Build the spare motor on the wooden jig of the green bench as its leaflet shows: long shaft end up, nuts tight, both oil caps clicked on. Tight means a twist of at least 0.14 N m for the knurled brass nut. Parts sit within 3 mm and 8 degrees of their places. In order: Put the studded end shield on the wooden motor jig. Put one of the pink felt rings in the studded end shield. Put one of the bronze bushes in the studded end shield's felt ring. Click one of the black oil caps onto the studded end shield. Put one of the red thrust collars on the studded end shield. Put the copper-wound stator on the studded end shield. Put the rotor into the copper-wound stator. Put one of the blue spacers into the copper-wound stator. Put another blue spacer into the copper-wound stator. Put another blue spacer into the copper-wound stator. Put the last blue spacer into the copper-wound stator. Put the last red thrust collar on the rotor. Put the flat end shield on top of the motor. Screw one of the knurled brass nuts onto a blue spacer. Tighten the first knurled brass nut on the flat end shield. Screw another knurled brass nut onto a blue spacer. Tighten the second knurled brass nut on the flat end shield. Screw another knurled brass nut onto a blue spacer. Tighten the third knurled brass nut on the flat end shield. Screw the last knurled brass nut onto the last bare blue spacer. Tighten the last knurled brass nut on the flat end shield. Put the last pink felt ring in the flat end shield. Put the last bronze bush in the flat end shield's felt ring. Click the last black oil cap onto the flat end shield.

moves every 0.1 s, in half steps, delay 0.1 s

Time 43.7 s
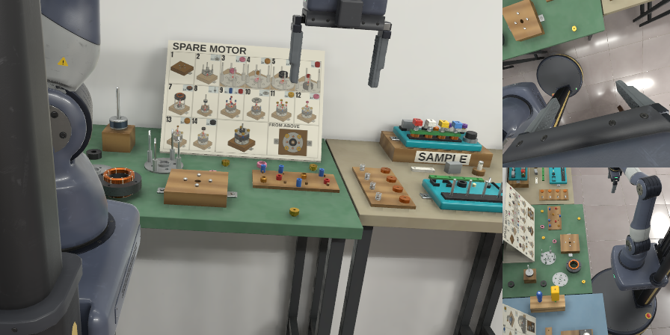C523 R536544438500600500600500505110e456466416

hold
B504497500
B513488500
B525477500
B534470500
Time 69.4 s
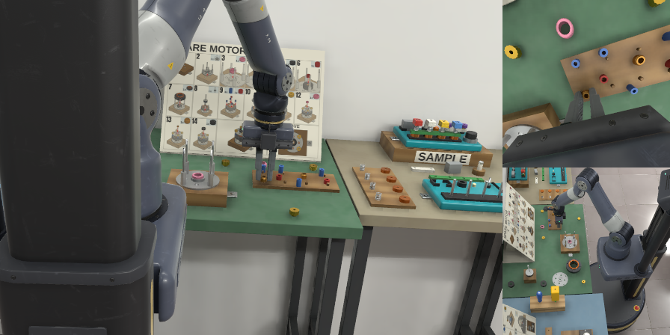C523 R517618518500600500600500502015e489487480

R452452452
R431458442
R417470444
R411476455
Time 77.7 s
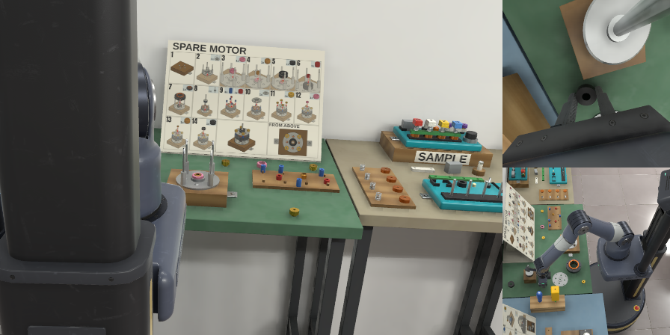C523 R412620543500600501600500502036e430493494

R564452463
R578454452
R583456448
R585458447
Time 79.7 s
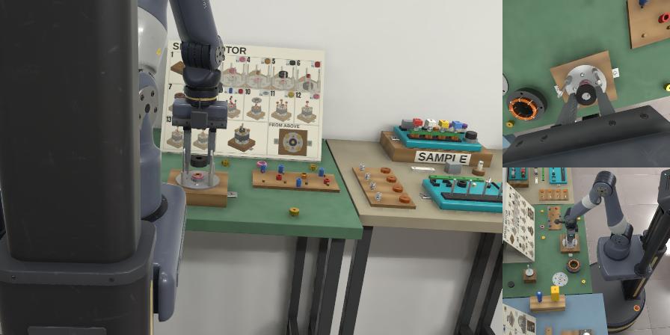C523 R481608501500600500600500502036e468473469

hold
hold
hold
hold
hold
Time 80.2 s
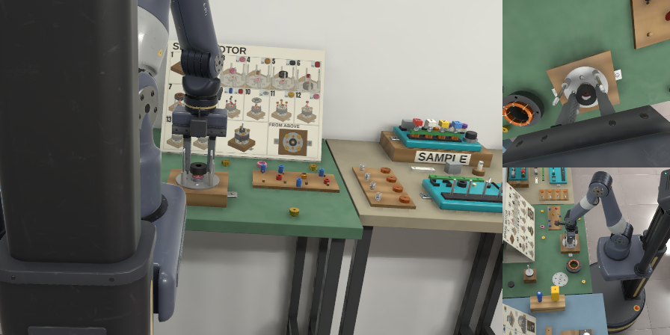C523 R481610501500600500600500502036e468474470

R498500500
hold
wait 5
R500506498
R500512498
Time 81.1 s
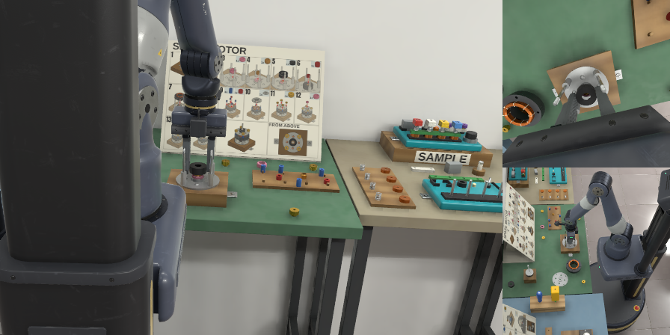C523 R480611501500600500600500502036e468474470

R500514500
R500512500
R500512500
R500512500
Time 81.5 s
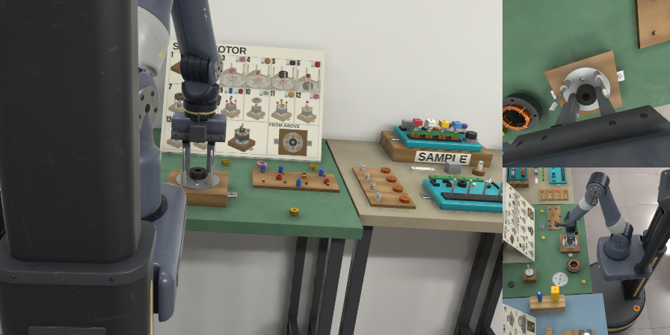C523 R480614501500600500600500502036e469476473

R500510500
R500510498
hold
hold
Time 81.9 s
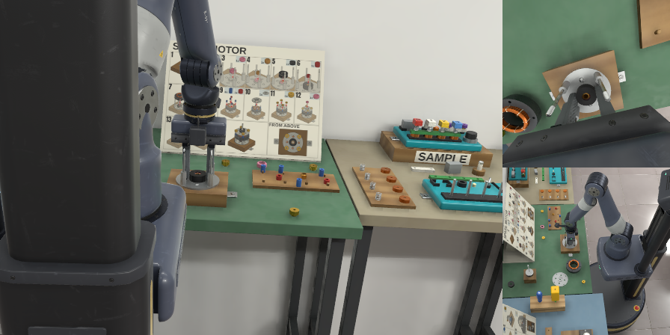C523 R480615501500600500600500501036e469476474

hold
R500506500
R500502500
R500498500
R500496500
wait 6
R500500500
hold
R500500498
R500500498502500500510
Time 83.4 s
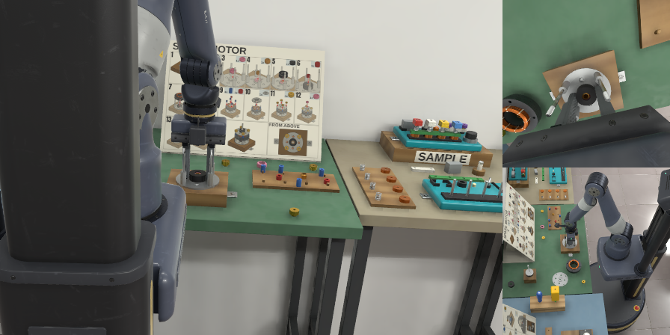C523 R480614501500600500600500501036e469476474

R500500500500500500507
hold
hold
R500500498
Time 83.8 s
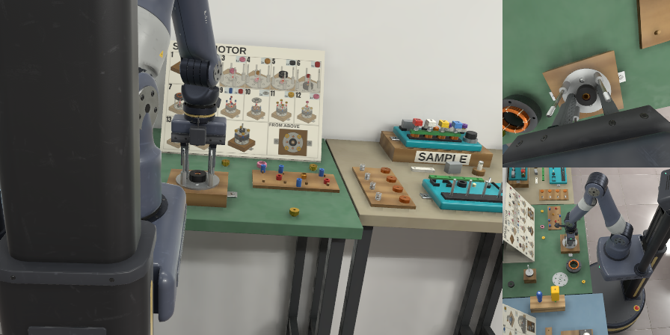C523 R480615501501600500600499501043e469476474

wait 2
R500482498
R500460498
R500436500
R504420503502500500482
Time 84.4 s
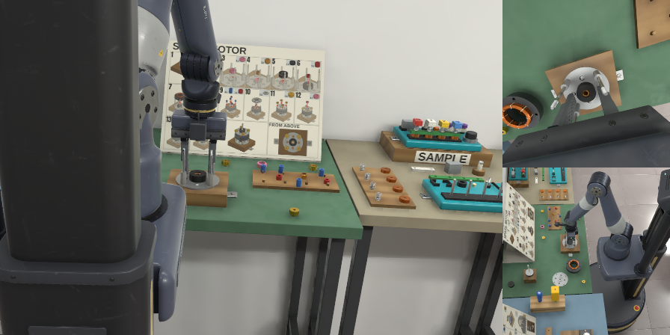C523 R480609501501600500600499501043e466472466

R519418508
R537430517
R560456529
R578484539
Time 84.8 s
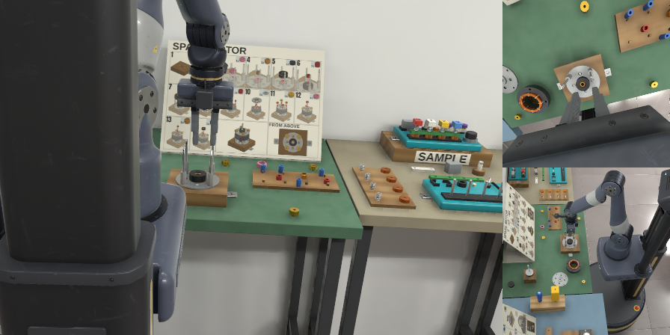C523 R486592504500600501600500501025e465468455

R588506543498500500500
R588518543
R588526543
R588534543
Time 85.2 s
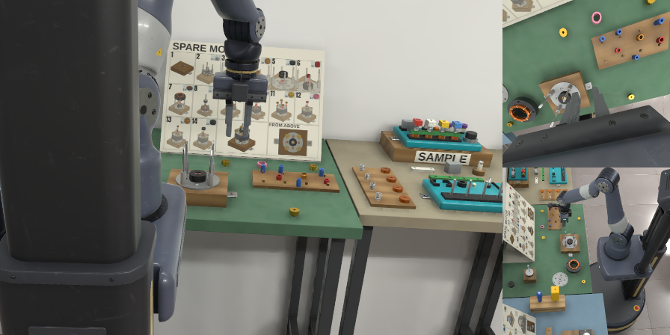C523 R505594513500600500600500502025e476474466

R584544540
R575554536
R558566529
R539572520
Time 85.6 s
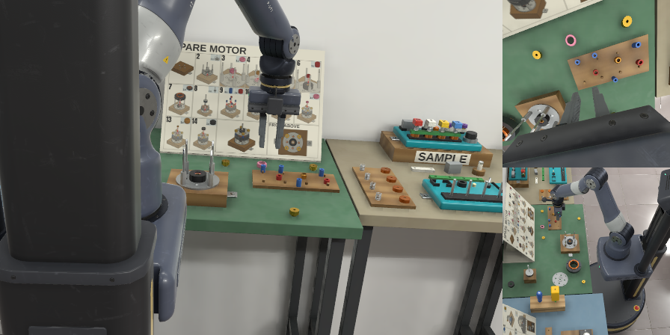C523 R522605521500600500600500502025e489485477

R521560510
R507544503
R500520500
R498506498
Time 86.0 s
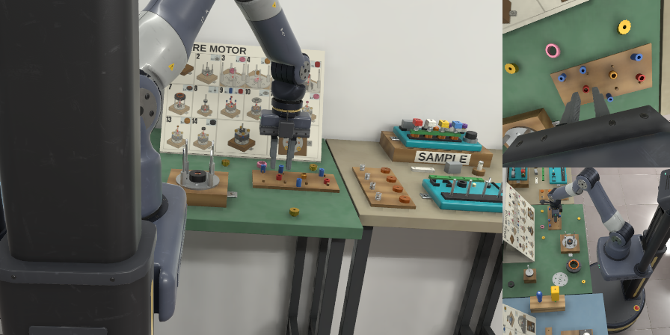C523 R527617523500600500600500502025e493491482

hold
hold
hold
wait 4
R498510500
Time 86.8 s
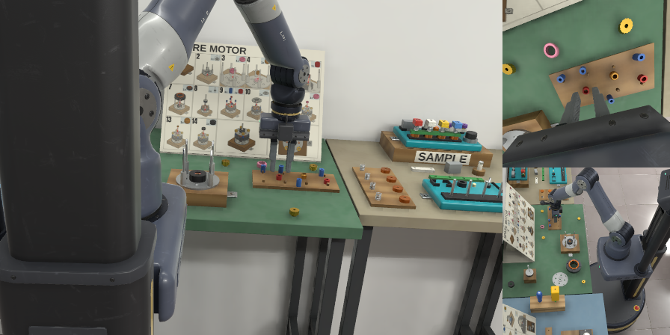C523 R526617523501600500600499502025e493491482

R498520500
R500522500
R500518498
hold
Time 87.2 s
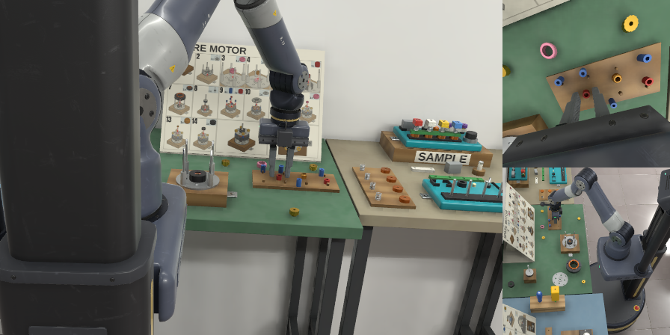C523 R526621523501600500600499502025e495493484

hold
R500500500500500500475
hold
hold
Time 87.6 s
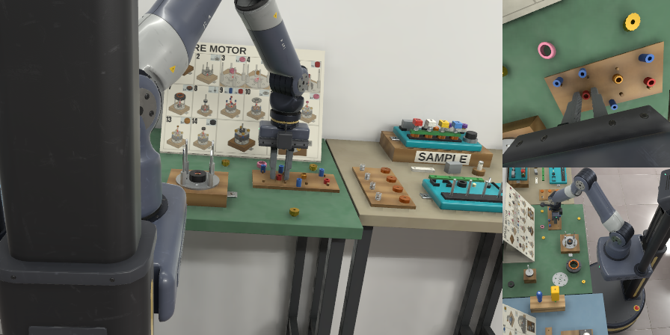C523 R526622523500600500600500502014e495494484

R498498498
hold
hold
hold
R498482498
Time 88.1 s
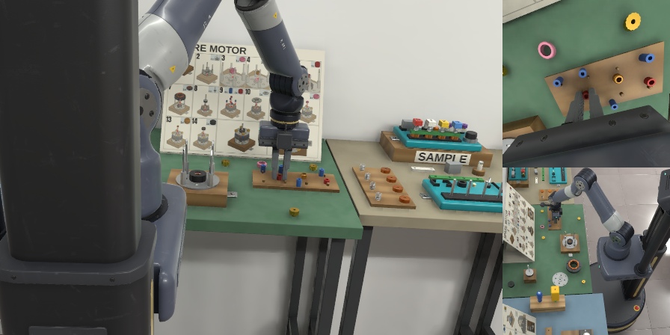C523 R526622523500600500600500502013e495494484

R492466490
R471462468
R451466448
R434468439
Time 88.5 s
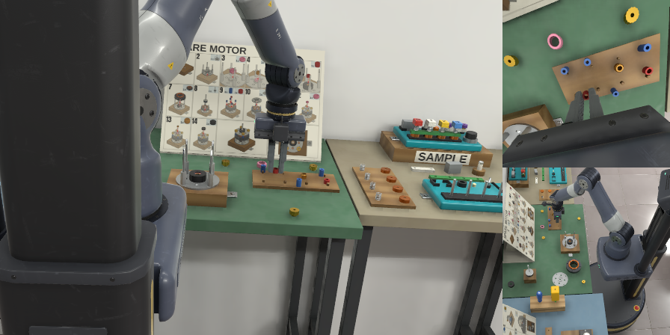C523 R521614517501600500600499502013e490486478

R424472439
R419474446
R411474453
R407474462
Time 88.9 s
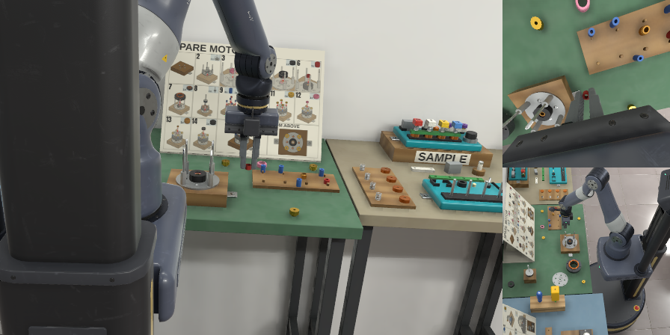C523 R502608505501600500600499501013e478476470

R407478472
R412490481
R423502490
R450518495
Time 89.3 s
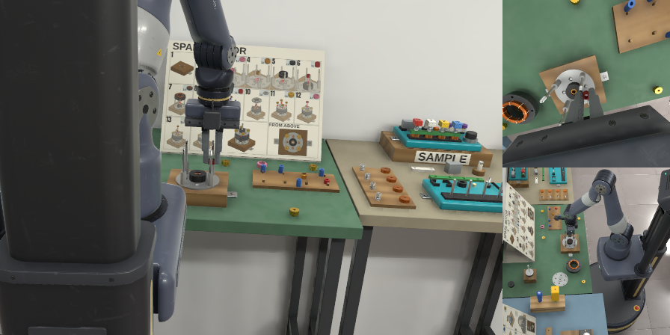C523 R483606501501600500600499502013e467472466

R480526498
R494520501
hold
hold
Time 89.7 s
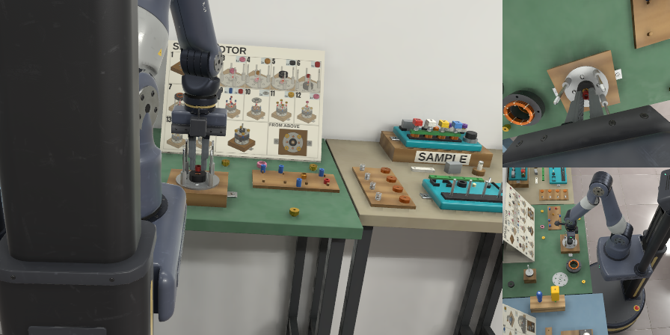C523 R480610501500600500600500502013e468473469

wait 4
R500506500
R500510500
R500508502
hold
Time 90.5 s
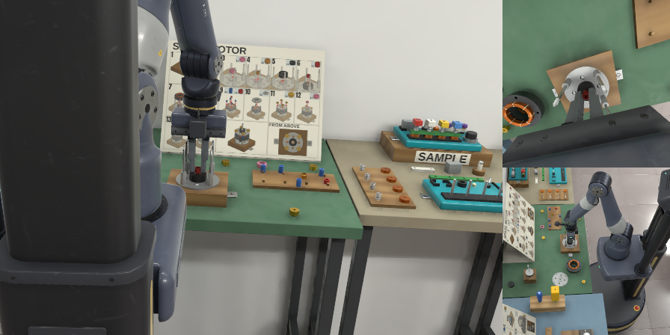C523 R480611501500600500600500502013e468474471

R502502500
hold
R500502498
hold
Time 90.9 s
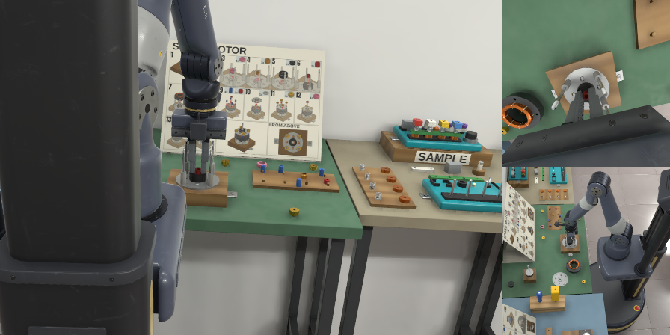C523 R480612502500600500600500502013e468474471

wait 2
R500500500
R500502500
hold
R500500498500500500510
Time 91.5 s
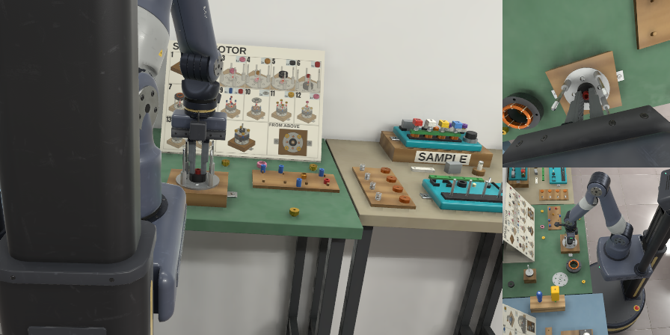C523 R480612502500600500600500502013e468475472

R500500498500500500507
hold
R500500500
hold
hold
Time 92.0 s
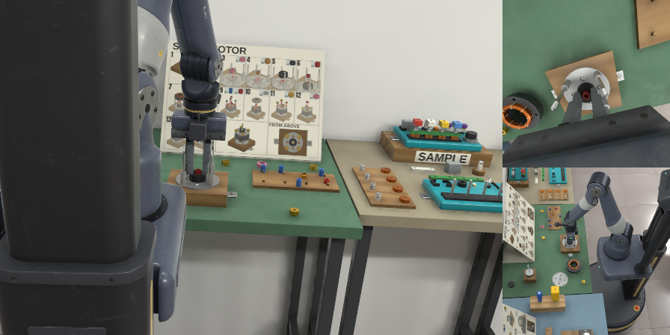C523 R480612502500600500600500502020e468475472

R500484500
R498464500
R490442498
R476432496502500500540
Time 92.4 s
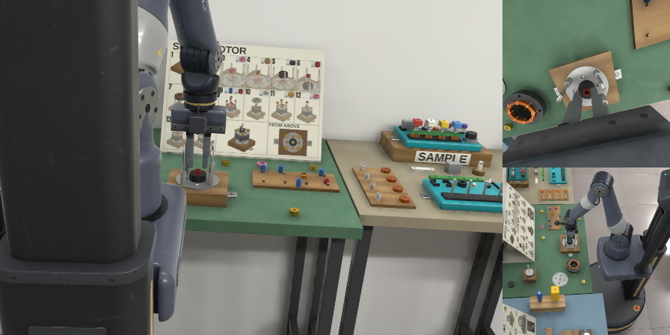C523 R479605502500600500600500502020e465471465

R454436493500500500540
R434446492500500500540
R419464489500500500540
R409478487500500502540
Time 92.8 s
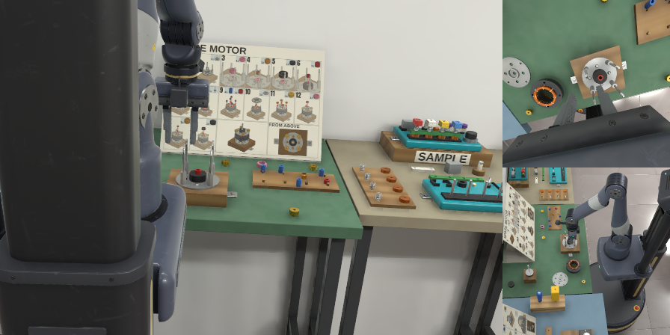C523 R466593500501600501600499502049e457466451

R405492488500500502540
R405506488500500502540
R415526488500500502539
R430542491
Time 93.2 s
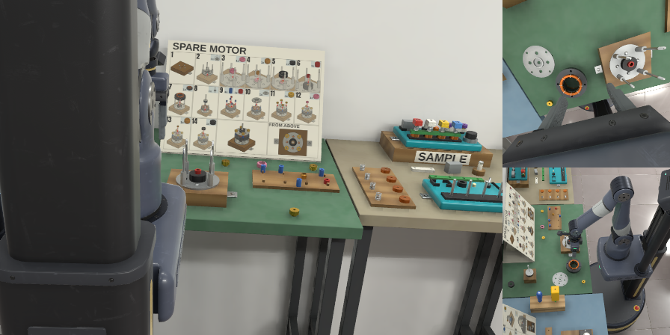C523 R446594498501600501600499502085e451466450

R454560495
R474570497
R490560498
R498542498
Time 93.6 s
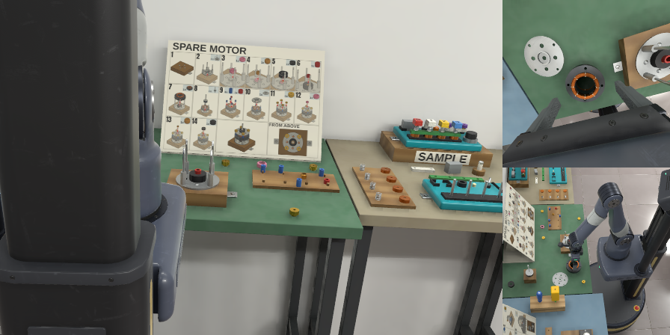C523 R439607498500600501600500502106e446471465

R502520498
R502506500
R500500500
hold
